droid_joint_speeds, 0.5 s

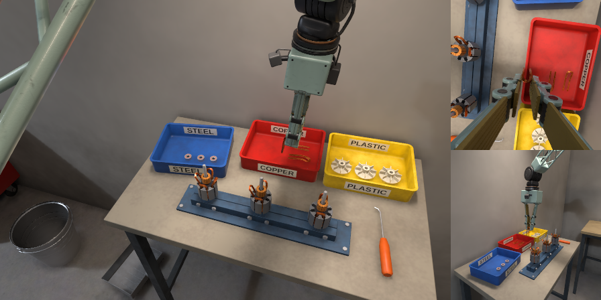R joints 32 51 78 5 53 -107, 814 -464 163, 0 8 -100, 95 -30 -2, 17. Torso joints 210. Base. Camera 212 -343 701, 72 6 -69, 3 -100 -6

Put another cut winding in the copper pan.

[-0.01, 0.40, -0.66, 0.08, 0.29, -0.02, 1.00, 0.000, 0.000, 0.000, 0.000]
